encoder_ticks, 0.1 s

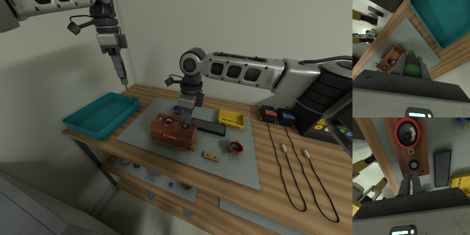R joints 95 19 -90 86 94 -92 -2, 468 -42 997, 1 0 -100, 94 -35 1, 8. L joints 120 22 -114 50 -61 98 128, 567 210 1143, 1 -1 -100, 97 23 1, 29. Torso joints 412. Base. Head 0 40. Camera 125 1 1295, 77 1 -64, 1 -100 0
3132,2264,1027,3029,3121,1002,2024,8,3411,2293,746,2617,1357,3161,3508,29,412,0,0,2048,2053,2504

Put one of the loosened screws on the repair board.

3134,2378,1021,3170,3128,1007,2051,0,3412,2292,746,2615,1358,3163,3507,0,411,0,0,2048,2053,2504
